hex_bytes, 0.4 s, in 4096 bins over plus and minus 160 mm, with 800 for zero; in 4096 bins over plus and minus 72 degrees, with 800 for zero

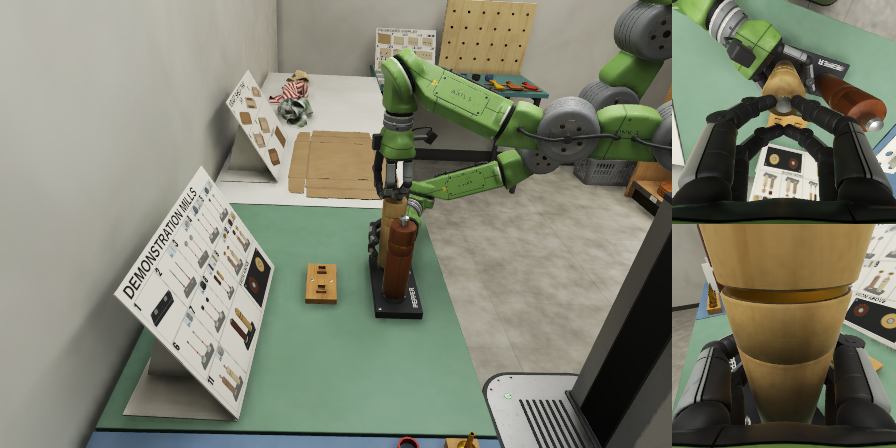R 136 580 841, -46 11 -88, -89 0 46, 24, tips 18 -20 146, 18 20 147, -18 20 147, -18 -20 147. L 138 454 878, 0 100 0, 25 0 -97, 14, tips 19 14 146, 18 -16 146, -18 -6 143, -18 7 143. Base. Camera 1480, 2 52 85, 100 -5 0

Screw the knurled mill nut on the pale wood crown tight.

800800800800800800CEC80080080080080080080080080080080080085874880B803804DADFFD800800800800800800800800800800800800800800800
